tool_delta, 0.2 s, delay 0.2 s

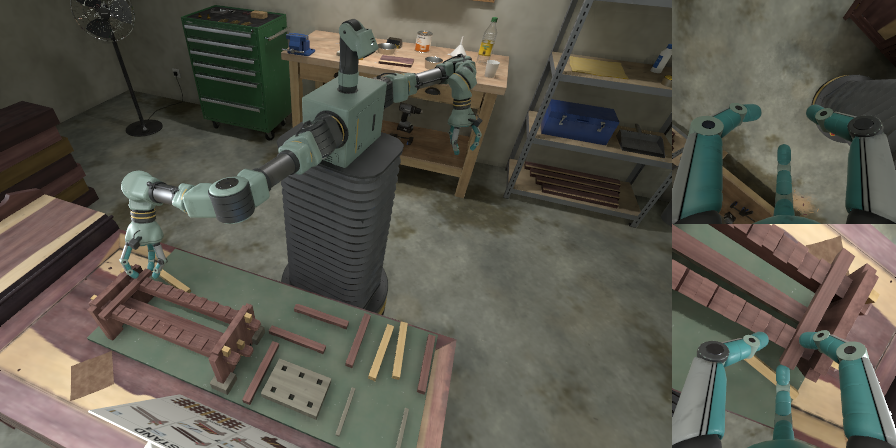R -509 804 681, -7 91 -42, -94 8 33, 43, tips 0 -29 147, 25 14 147, -27 14 147. L 486 696 1214, 19 97 -18, -63 -2 -77, 59, tips 0 37 146, 33 -19 147, -33 -19 147. Base. Camera 969, 2 67 74, 100 -3 0

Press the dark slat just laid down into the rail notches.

R494500481502497492498i501500500m506501499 L500501500500500500501t500500500i500500500m500500500 B500500500
